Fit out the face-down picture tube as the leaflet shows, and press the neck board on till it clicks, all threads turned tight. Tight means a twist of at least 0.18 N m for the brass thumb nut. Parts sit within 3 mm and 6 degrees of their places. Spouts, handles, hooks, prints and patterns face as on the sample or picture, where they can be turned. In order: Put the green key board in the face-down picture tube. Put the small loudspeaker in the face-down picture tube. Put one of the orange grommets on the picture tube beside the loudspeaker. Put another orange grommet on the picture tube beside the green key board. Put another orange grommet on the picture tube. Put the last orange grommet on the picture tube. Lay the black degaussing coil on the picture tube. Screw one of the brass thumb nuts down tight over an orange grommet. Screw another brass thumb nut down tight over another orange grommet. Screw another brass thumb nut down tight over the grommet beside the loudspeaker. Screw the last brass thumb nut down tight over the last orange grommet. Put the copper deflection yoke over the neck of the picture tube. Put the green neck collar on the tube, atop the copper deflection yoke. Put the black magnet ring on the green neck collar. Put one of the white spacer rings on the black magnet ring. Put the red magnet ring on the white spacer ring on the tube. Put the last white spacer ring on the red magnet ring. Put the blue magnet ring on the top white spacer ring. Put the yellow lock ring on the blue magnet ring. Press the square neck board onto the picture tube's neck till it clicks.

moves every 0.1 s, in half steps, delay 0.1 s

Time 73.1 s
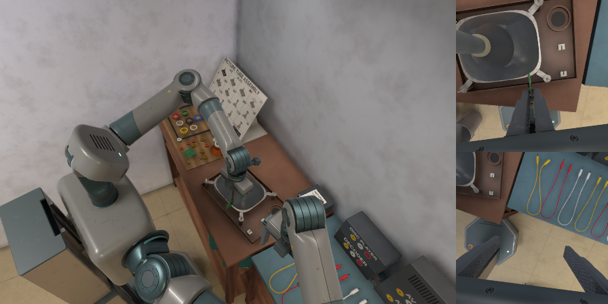C549 R539693318500600500563500423128e545665244 L511746395499600500565501424009e463656465

L599566447
L592582461500502497500
L574590478e545570444
L552590491
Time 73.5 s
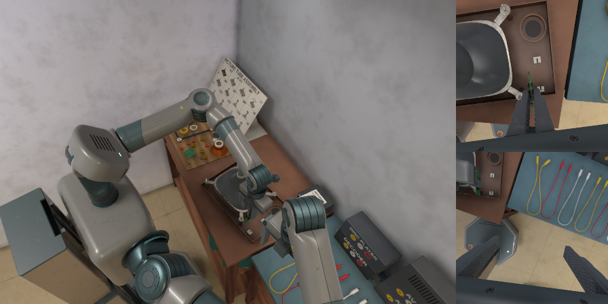C549 R539693318500600500563500423128e545665244 L528758385499600500564501423009e476667450

L530572500
L510552503
L503526502
hold
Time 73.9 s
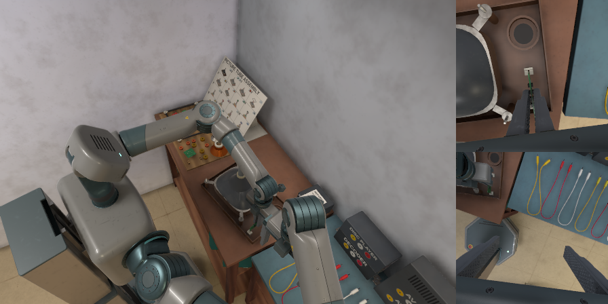C549 R539693318500600500563500423128e545665244 L534771384500600500564500423009e480677445

hold
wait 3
L496498502
hold
L496498502
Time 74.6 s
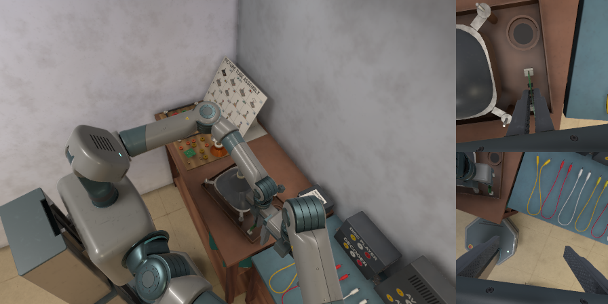C549 R539693318500600500563500422128e545665244 L534771385500600500564500423009e480677445

hold
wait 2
L497500500
L497504500
L497508500
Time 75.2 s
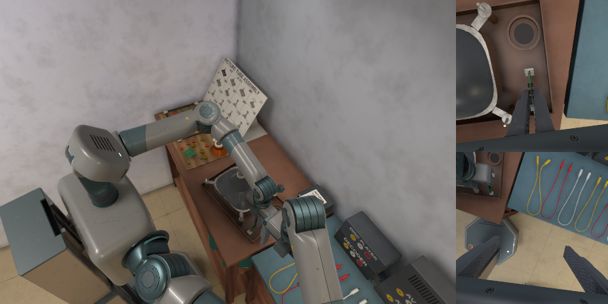C549 R539693318500600500563500423128e545665244 L534771385500600500564500423009e480677446

L497512500
L497512500
L498512499
L497498500
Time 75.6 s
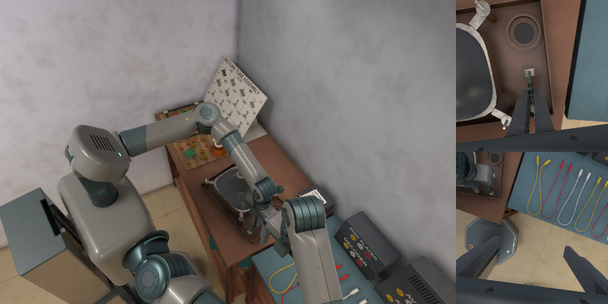C549 R539693318500600500563500423128e545665244 L534773385500600500564500423009e480678445

hold
hold
hold
hold
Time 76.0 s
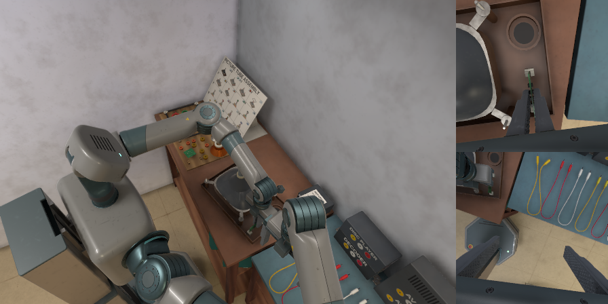C549 R539693318500600500563500422128e545665244 L534773385500600500564500423009e480678446

hold
L497498498
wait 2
L497500498
L496502499
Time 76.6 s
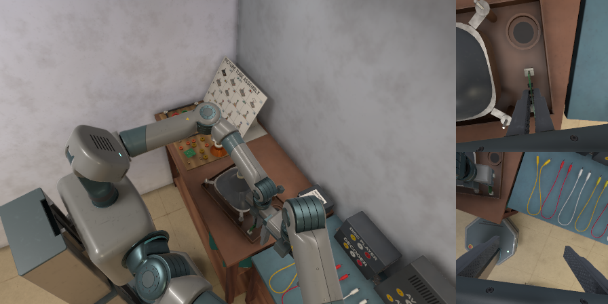C549 R539693318500600500563500423128e545665244 L534773385500600500564500423009e480678445

L497506500
L497508500
L497510500
L498510499
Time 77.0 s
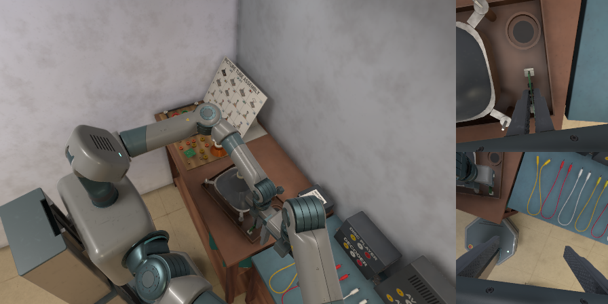C549 R539693318500600500563500423128e545665244 L534775385500600500564500423009e480679445

L498510499
L497510500
L497506500
hold
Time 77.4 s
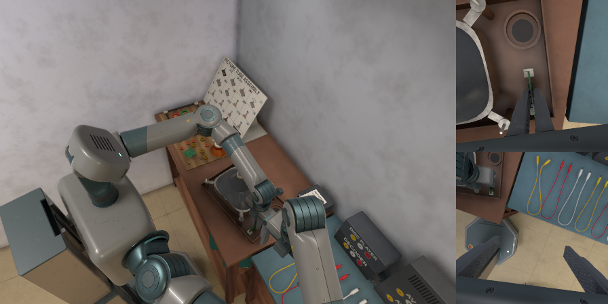C549 R539693318500600500563500423128e545665244 L534776385500600500564500423009e480681445

hold
L497498500500500500509
hold
hold
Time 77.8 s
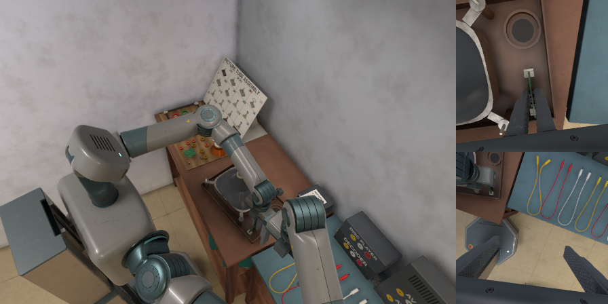C549 R539693318500600500563500423128e545665244 L534777385500600500564500423018e480681445

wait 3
L497480500
L499460502
L504428511
L512408524e490448510
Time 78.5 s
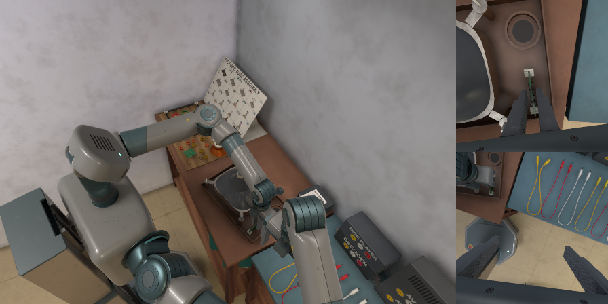C549 R539693318500600500563500423128e545665244 L534774385500600500564500423018e480679445

L525398551500502500500e483442520
L529402574500504500500
L529414599500506500500
L522428614500506500528
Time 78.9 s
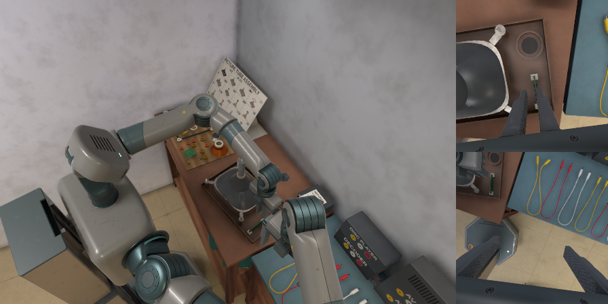C549 R539693318500600500563500423128e545665244 L538756394500600500563500422018e476668451

L511442626500506500500
L500454630500506500500
L488466633500508500500e449486565
L479474634500508500500
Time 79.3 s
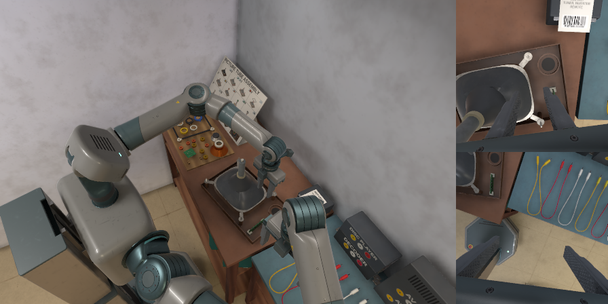C549 R539693318500600500563500423128e545665244 L541747413500600500560500420046e470666459

L469482634502508501500
L462488634502506501500
L455494631502506501500
L450498630501506498500e432504564
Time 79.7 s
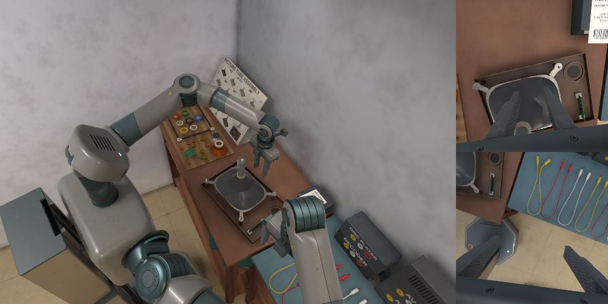C549 R539693318500600500563500423128e545665244 L536743439500600499556500417046e456665475

L443504627500508500500e429506562
L439506625500508500500e430508557
L435512621500508500500e425516557
L433514620e423516553
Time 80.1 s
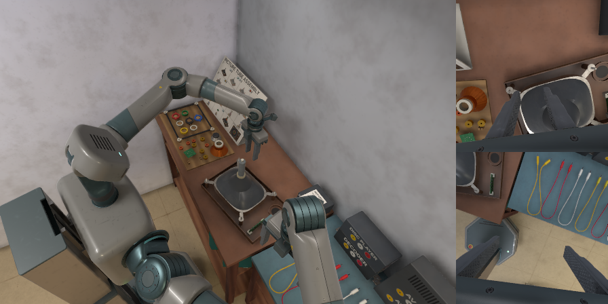C549 R539693318500600500563500423128e545665244 L528744459500600499553499415046e446666483

L427520618502506501500e424516548
L425522617502506501500
L421528613502508501500
L420530610500508500500
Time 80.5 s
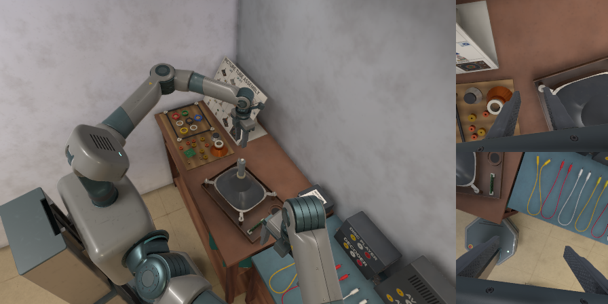C549 R539693318500600500563500423128e545665244 L514748482500600500549500413046e428669495

L418536606500508500500e422524534
L418540603500506500500
L416548599502506501500
L417554595502506501500
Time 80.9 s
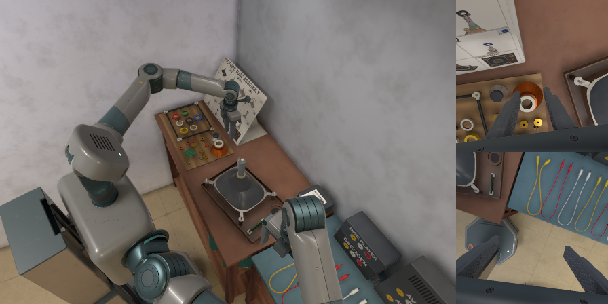C549 R539693318500600500563500422128e545665244 L502754499500600499545499411046e418673499

L424564585
L435570571501504498500e455534514
L454564548e474530508
L472550527
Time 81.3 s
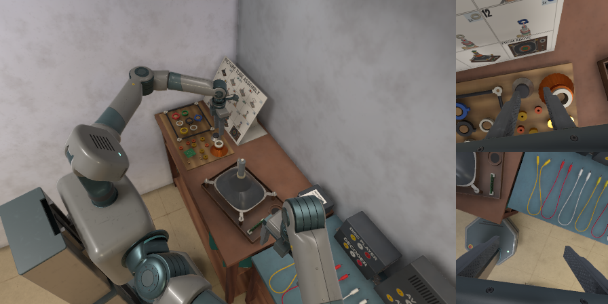C549 R539692318500600500563500422128e545665244 L488766515500600499542500409046e405680503

L488530509
hold
hold
hold
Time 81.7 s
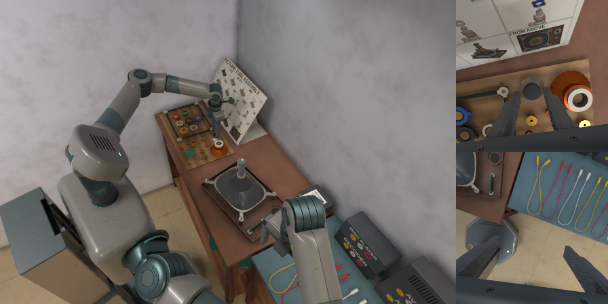C549 R539693318500600500563500422128e545665244 L486772517500600500542500409046e404682504

hold
hold
hold
L500498497
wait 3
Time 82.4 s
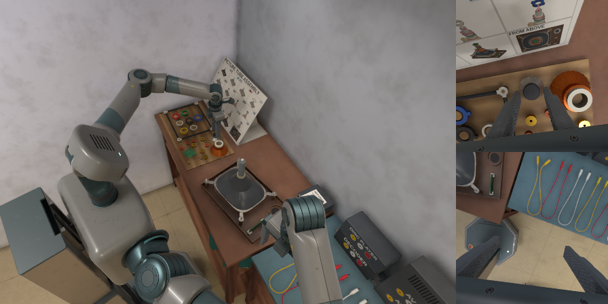C549 R539693318500600500563500423128e545665244 L486772517500600500542500409046e404682504

L497510500
L497522500
L497528500
L498526499
L498516499
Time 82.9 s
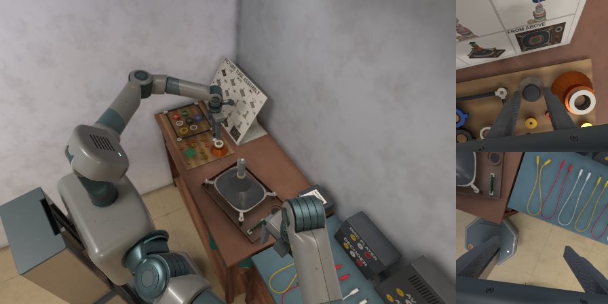C549 R539693318500600500563500423128e545665244 L486775517500600500542500409046e405684503

hold
hold
hold
L498498499500500500484
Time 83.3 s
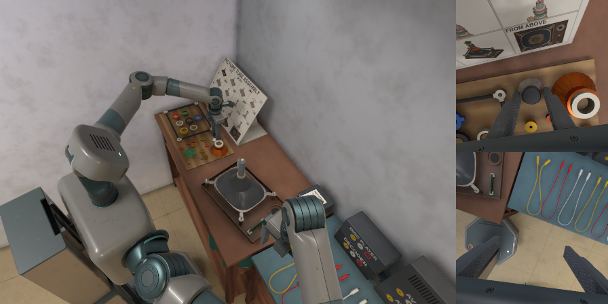C549 R539693318500600500563500423128e545665244 L486777517500600500542500409046e405685503

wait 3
L498498499500500500492
hold
hold
L499484502
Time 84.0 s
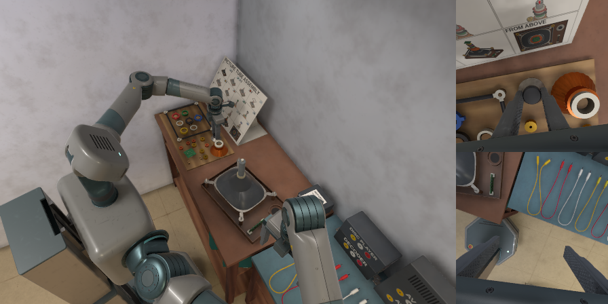C549 R539693318500600500563500423128e545665244 L486777517500600500542500409035e405685503

L498468499
L502440494
L506416485e504456498
L520398467
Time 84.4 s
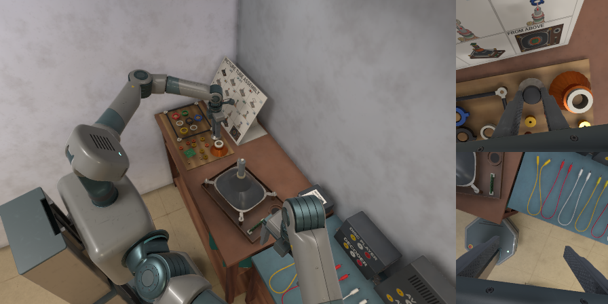C549 R539693318500600500563500423128e545665244 L486769516500600500542500409035e404681503

L533392445
L545402424
L555414409
L561430398e564460478
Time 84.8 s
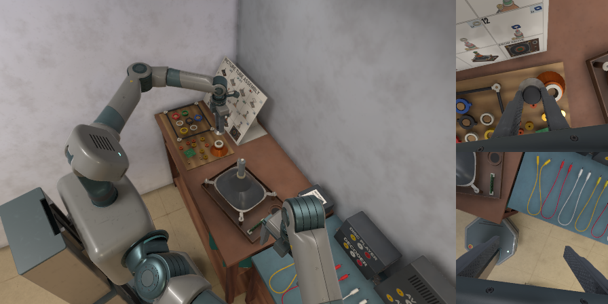C549 R539693318500600500563500422128e545665244 L494751505500600500542500409035e409672502

L566444392e572464474
L568454389e577470470
L569462387e584474465
L571468385e587478460
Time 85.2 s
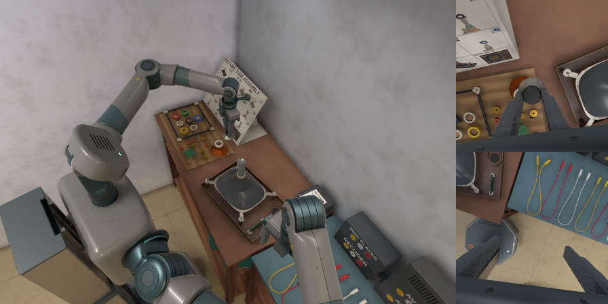C549 R539693318500600500563500423128e545665244 L504744488500600500542500409035e418667498

L569476384e587484457
L570482383e588488453
L569486384e592492447
L572490384e594496441
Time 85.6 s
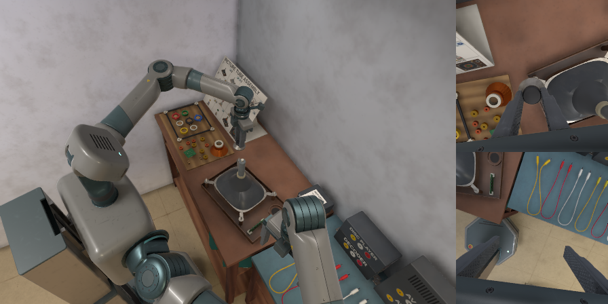C549 R539693318500600500563500423128e545665244 L517740468500600500542500409035e433663491

L572496384e593496435
L570500383
L570506383
L569512384
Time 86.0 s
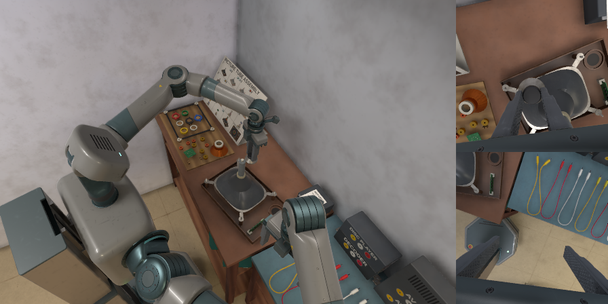C549 R539693318500600500563500423128e545665244 L530739448499600500542500409035e449662480

L571518385
L569526387e584520411
L569534387
L564546391
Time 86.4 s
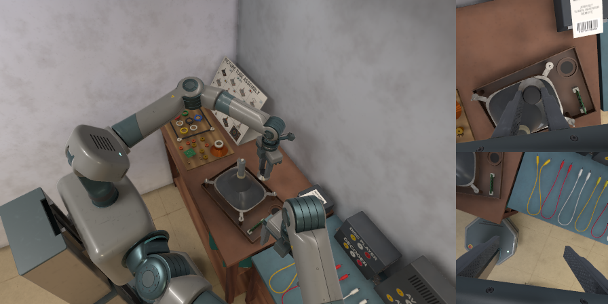C549 R539693318500600500563500423128e545665244 L543743427499600500542500409035e465665466

L561558395
L555576409
L546592425e552566417
L532600447e539570434
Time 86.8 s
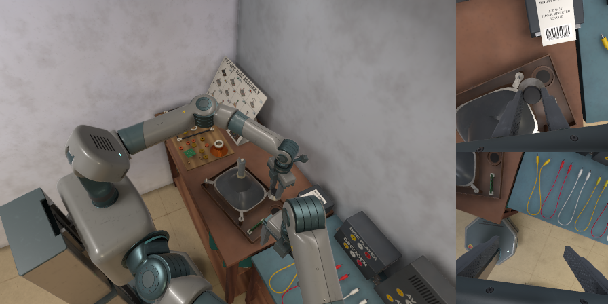C549 R539693318500600500563500423128e545665244 L554755410499600500542500409035e477673449

L518596469e522562457
L505576486
L499552494
L497526500
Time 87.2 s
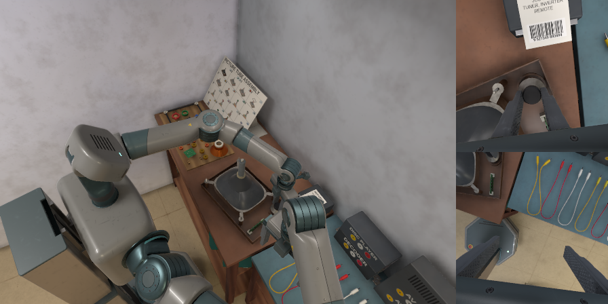C549 R539693318500600500563500423128e545664244 L557771404500600500542500409035e482683441

L497510500
hold
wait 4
L496496502
hold
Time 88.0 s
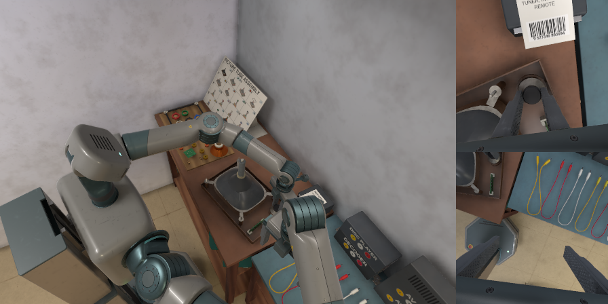C549 R539693318500600500563500422128e545664244 L557773404500600500542500409035e483686440

hold
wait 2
L497500500
L497502500
L497506500
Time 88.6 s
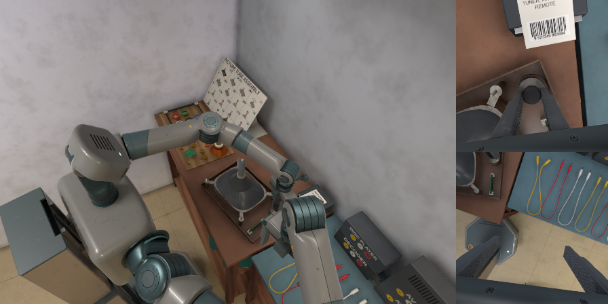C549 R539693318500600500563500423128e545664244 L557773404500600500542500409035e482686441

L497508500
L497508500
L497508500
L497508500
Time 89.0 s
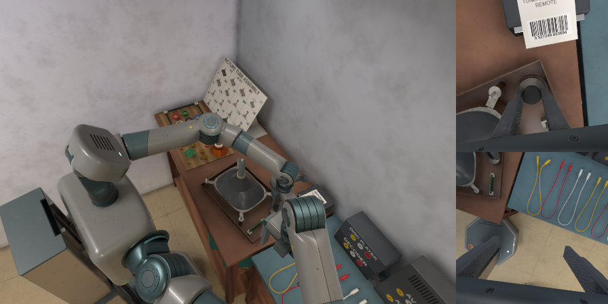C549 R539693318500600500563500423128e545664244 L557775404500600500542500409035e483687440

L497508500
L497506500
hold
hold
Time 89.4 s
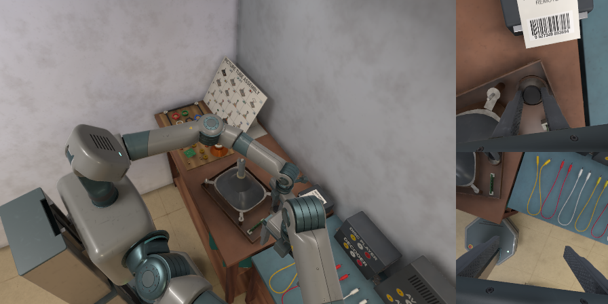C549 R539693318500600500563500423128e545664244 L557776404500600500542500409035e483688440

hold
hold
hold
hold
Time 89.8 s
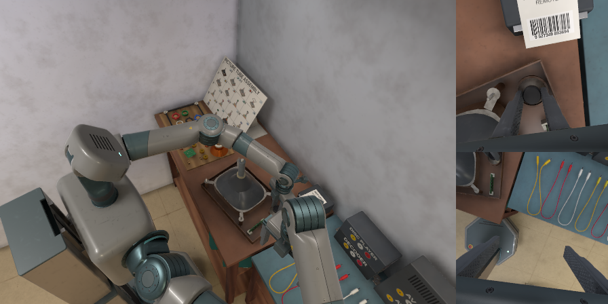C549 R539693318500600500563500423128e545664244 L557776404500600500542500409035e483688440

hold
hold
hold
hold
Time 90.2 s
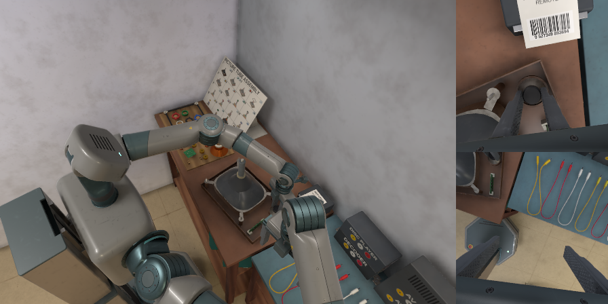C549 R539693318500600500563500422128e545664244 L557776404500600500542500409035e483688440

L497500500500500500510
hold
hold
hold
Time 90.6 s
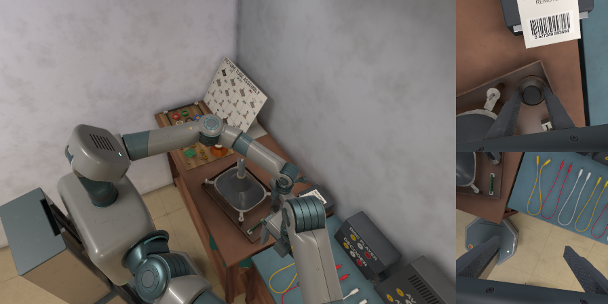C549 R539693318500600500563500423128e545664244 L557777404500600500542500409045e483688440

hold
hold
hold
L497480500
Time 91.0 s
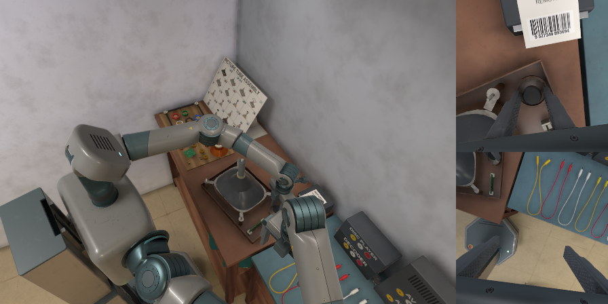C549 R539693318500600500563500423128e545664244 L557777404500600500542500409045e483688440

L497460500
L491426508
L484404521500502500500e486440525
L472390544500504500500e473428547
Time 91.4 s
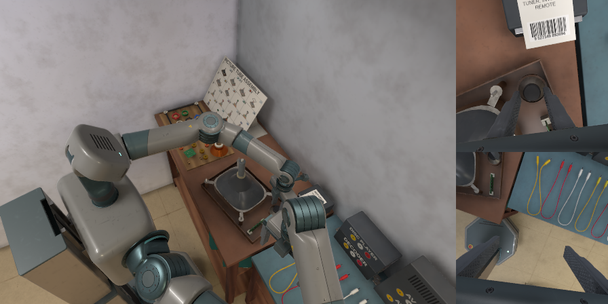C549 R539693318500600500563500423128e545664244 L557771404500600500542500409045e482685441

L459394564500508500485e465432561
L445408584499510502500e449440579
L435424597499512502500
L428440603499512502500
